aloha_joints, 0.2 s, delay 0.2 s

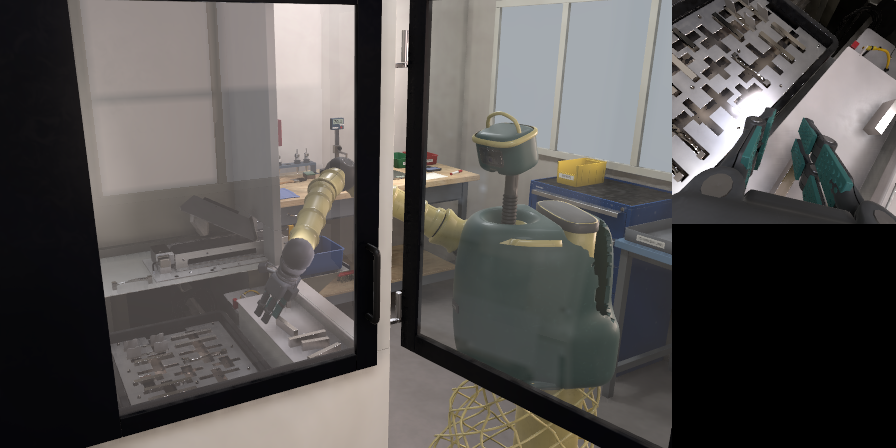R joints 120 12 67 95 92 87 120, 777 63 207, 38 -33 -86, -67 -74 -2, 33. Torso joints 543. Base. Camera 750 1699 961, -10 -95 -29, -99 11 -1
[2.102, 0.208, 1.168, 1.664, 1.606, 1.517, 2.101, 0.30, 0.543, 0.000, 0.000, 0.000]

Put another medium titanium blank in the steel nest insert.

[2.115, 0.157, 1.183, 1.647, 1.720, 1.639, 2.348, 0.30, 0.543, 0.000, 0.000, 0.000]
